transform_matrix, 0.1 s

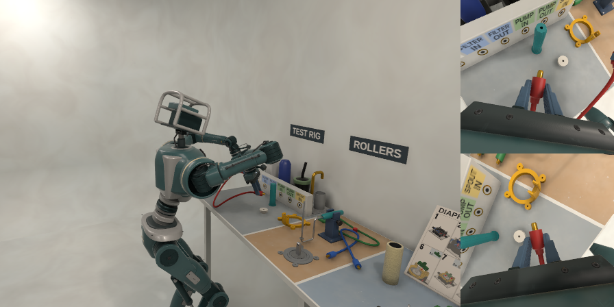R 416 -99 164, 32 -16 -93, -73 -67 -14, 25. L 475 141 199, 35 -33 -88, -69 -72 0, 25. Base. Camera -394 -1356 718, 44 87 -23, 89 -45 1
right matrix: 0.602 -0.730 0.322 0.416 -0.725 -0.669 -0.162 -0.099 0.334 -0.136 -0.933 0.164; gripper: 0.025
left matrix: 0.635 -0.691 0.346 0.475 -0.607 -0.723 -0.330 0.141 0.478 0.000 -0.878 0.199; gripper: 0.025
base: 0.000 0.000 0.000

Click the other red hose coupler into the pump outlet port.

right matrix: 0.777 -0.507 0.373 0.440 -0.534 -0.845 -0.036 -0.111 0.333 -0.171 -0.927 0.200; gripper: 0.000
left matrix: 0.767 -0.488 0.417 0.467 -0.428 -0.873 -0.233 0.176 0.478 0.000 -0.878 0.217; gripper: 0.001
